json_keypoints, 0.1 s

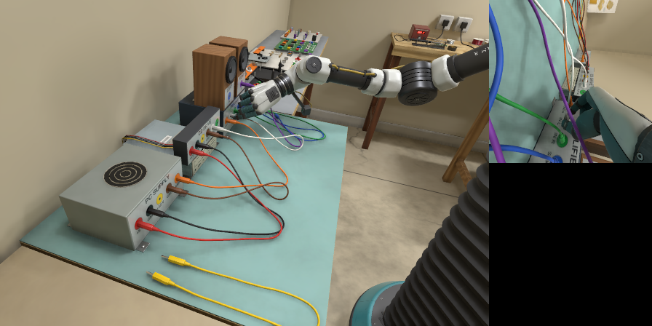R 623 -506 56, 73 -39 -56, 52 85 8, 0, tips 18 36 124, 16 56 125, 7 45 63, -10 43 56, -22 42 51. Base. Camera 806 275 464, -21 -78 -59, -97 22 6
{"arm": {"points": [536.1, -458.4, 123.3, 618.2, -514.1, 55.1, 628.6, -497.1, 56.6], "thumb": [18.2, 36.3, 124.1], "index": [16.1, 55.7, 125.0], "middle": [6.6, 45.1, 62.9], "ring": [-10.2, 42.6, 55.7], "little": [-22.0, 41.9, 50.9]}, "base": [0.0, 0.0, 0.000]}

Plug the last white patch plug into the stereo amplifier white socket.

{"arm": {"points": [537.1, -459.8, 123.2, 619.3, -516.3, 55.6, 629.7, -499.3, 57.1], "thumb": [18.2, 61.3, 113.1], "index": [21.1, 31.7, 114.0], "middle": [6.6, 45.2, 62.9], "ring": [-10.5, 42.0, 55.9], "little": [-21.6, 41.9, 51.1]}}
